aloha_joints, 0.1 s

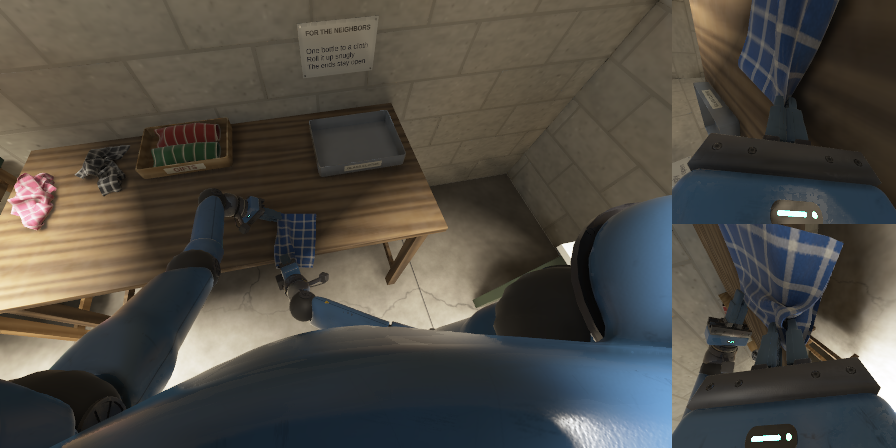R joints -57 -6 88 -52 -45 -18, 429 90 23, 81 22 -54, -54 -7 -84, 13. L joints 6 35 35 48 -81 -19, 601 103 22, 0 -74 -67, 0 67 -74, 4. Torso joints 748. Base. Camera 94 -13 836, 47 -9 -88, -19 -98 0
[0.101, 0.610, 0.608, 0.846, -1.408, -0.330, 0.05, -0.991, -0.109, 1.530, -0.905, -0.788, -0.317, 0.14, 0.748, 0.000, 0.000, 0.000]

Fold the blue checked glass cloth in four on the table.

[0.121, 0.622, 0.583, 0.841, -1.413, -0.353, 0.05, -0.987, -0.098, 1.526, -0.863, -0.766, -0.400, 0.09, 0.748, 0.000, 0.000, 0.000]
